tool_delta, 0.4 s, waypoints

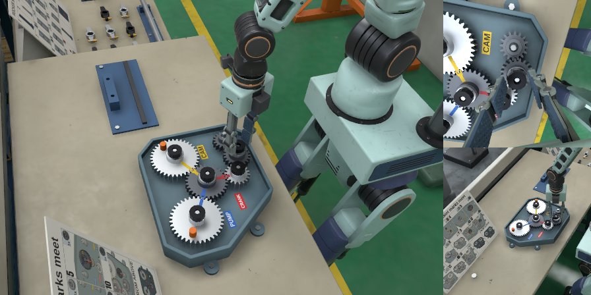R 90 727 653, 0 100 0, 71 -1 70, 40. Base. Camera 828, 5 75 65, 100 -7 0

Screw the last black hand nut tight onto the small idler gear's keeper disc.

R500500500500500500478
